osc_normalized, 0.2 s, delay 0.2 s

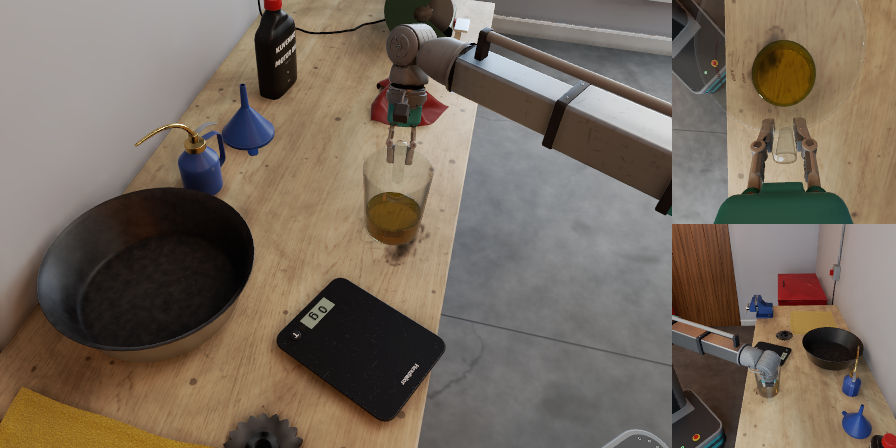R 745 276 116, -31 24 -92, 62 78 -1, 20. Camera 101 787 792, 59 -35 -72, -50 -87 1

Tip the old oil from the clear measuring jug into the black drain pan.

[-0.003, 0.005, 0.129, 0.000, 0.000, 0.000, 1.00]
